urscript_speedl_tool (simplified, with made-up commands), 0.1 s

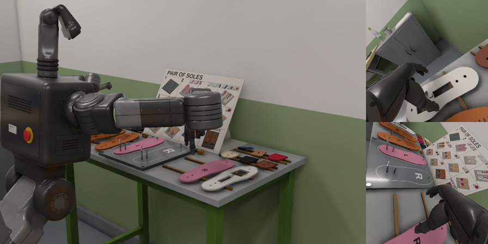R 24 504 1541, 0 100 0, -12 0 99, 90, tips 15 -6 124, 24 99 125, 6 99 126, -10 40 66, -22 39 60. L -451 536 1986, 0 100 0, 72 0 -69, 90, tips 15 6 124, 24 -100 125, 6 -100 125, -10 -40 66, -21 -39 60. Base. Camera 582, 0 26 97, 100 1 0

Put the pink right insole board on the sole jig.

right: speedl(in_tool([-0.060, -0.117, 0.011, -0.04, -0.01, -1.15]), a=5)
right: rq_move(17)
right: set_thumb([0.000, 0.000, 0.000])
right: set_index([0.000, 0.000, 0.000])
right: set_middle([0.000, 0.000, 0.000])
right: set_ring([0.000, 0.000, 0.000])
right: set_little([0.000, 0.000, 0.000])
left: speedl(in_tool([0.000, 0.000, 0.000, 0.00, 0.00, 0.00]), a=5)
left: rq_move(14)
left: set_thumb([0.000, 0.000, 0.000])
left: set_index([0.000, 0.000, 0.000])
left: set_middle([0.000, 0.000, 0.000])
left: set_ring([0.000, 0.000, 0.000])
left: set_little([0.000, 0.000, 0.000])
set_base([0.000, 0.000, 0.00])
